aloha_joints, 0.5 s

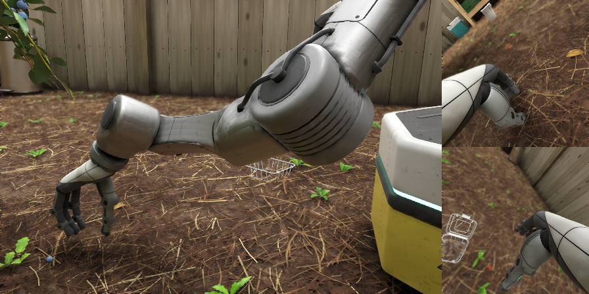R joints 88 47 -89 103 -125 67 -93, 621 -76 346, 0 0 -100, 100 0 0, 104, tips 9 -10 133, 25 112 135, 7 113 135, -11 113 131. L joints -6 41 -3 83 15 -52 50, 468 640 52, -3 -3 -100, -74 -67 4, 43, tips 14 -21 134, 25 -80 135, 6 -81 135, -11 -81 131. Torso joints 135. Camera -268 798 407, 83 -49 -27, -51 -86 1
[-0.101, 0.708, -0.058, 1.455, 0.256, -0.901, 0.878, 0.42, 0.014, -0.021, 0.134, 0.025, -0.080, 0.135, 0.006, -0.081, 0.135, -0.011, -0.081, 0.131, 1.544, 0.819, -1.561, 1.803, -2.185, 1.165, -1.631, 1.00, 0.009, -0.010, 0.133, 0.025, 0.112, 0.135, 0.007, 0.113, 0.135, -0.011, 0.113, 0.131, 0.135]

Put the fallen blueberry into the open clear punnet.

[-0.051, 0.746, -0.007, 1.252, 0.311, -0.835, 0.884, 0.42, 0.014, -0.021, 0.134, 0.025, -0.081, 0.135, 0.006, -0.081, 0.135, -0.011, -0.081, 0.131, 1.544, 0.819, -1.561, 1.803, -2.185, 1.165, -1.632, 1.00, 0.009, -0.010, 0.133, 0.025, 0.112, 0.135, 0.007, 0.113, 0.135, -0.011, 0.113, 0.131, 0.135]
